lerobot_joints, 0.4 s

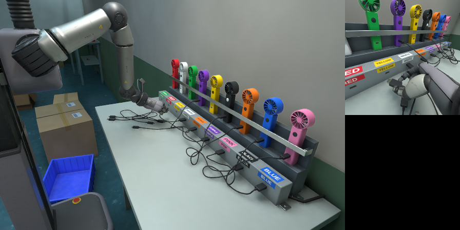R joints 119 -3 10 117 31 57 50, 525 -124 855, 62 33 -71, 47 -88 0, 6, tips 13 26 104, 13 51 105, 6 38 52, -8 36 47. Torso joints 775. Base. Camera 107 -941 1269, 45 78 -43, 87 -49 1
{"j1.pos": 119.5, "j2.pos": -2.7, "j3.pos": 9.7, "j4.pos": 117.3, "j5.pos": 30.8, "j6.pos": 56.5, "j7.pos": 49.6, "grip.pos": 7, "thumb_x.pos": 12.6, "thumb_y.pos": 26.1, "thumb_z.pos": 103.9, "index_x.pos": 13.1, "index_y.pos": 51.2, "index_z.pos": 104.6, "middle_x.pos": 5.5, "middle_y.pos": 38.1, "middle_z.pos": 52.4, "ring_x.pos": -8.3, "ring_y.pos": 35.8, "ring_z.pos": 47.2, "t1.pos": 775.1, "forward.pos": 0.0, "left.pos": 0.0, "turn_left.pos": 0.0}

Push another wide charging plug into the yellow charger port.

{"j1.pos": 112.7, "j2.pos": -8.4, "j3.pos": 16.9, "j4.pos": 99.4, "j5.pos": 68.6, "j6.pos": 61.4, "j7.pos": 39.5, "grip.pos": 0, "thumb_x.pos": 14.4, "thumb_y.pos": 40.4, "thumb_z.pos": 99.3, "index_x.pos": 15.3, "index_y.pos": 37.5, "index_z.pos": 99.2, "middle_x.pos": 5.5, "middle_y.pos": 38.1, "middle_z.pos": 52.4, "ring_x.pos": -8.3, "ring_y.pos": 35.8, "ring_z.pos": 47.1, "t1.pos": 775.1, "forward.pos": 0.0, "left.pos": -0.2, "turn_left.pos": 0.0}
